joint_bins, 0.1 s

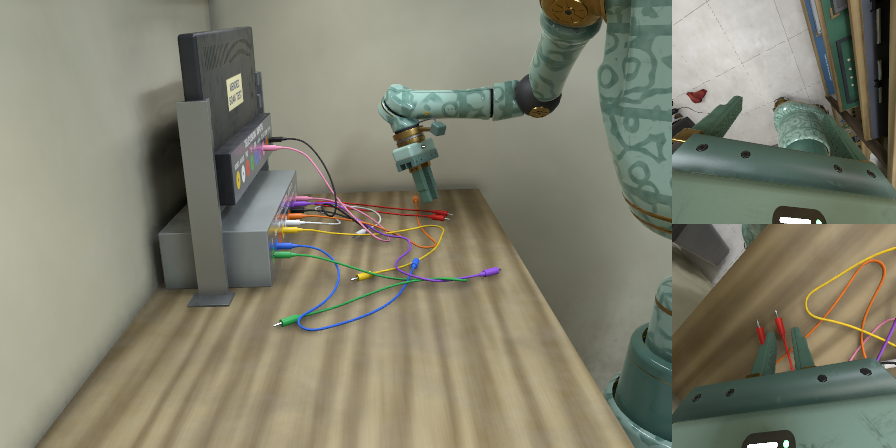R joints -40 22 69 91 113 -139 -100, -15 -569 837, -3 36 -93, 99 10 1, 22. L joints 29 -13 13 98 55 -164 59, 461 242 885, 0 0 -100, 0 -100 0, 110. Torso joints 371. Base. Camera 1176 181 1230, -72 -62 -31, -64 77 -5

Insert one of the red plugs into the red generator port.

127 128 126 127 126 132 124 50 128 129 127 128 128 129 128 255 129 128 128 128
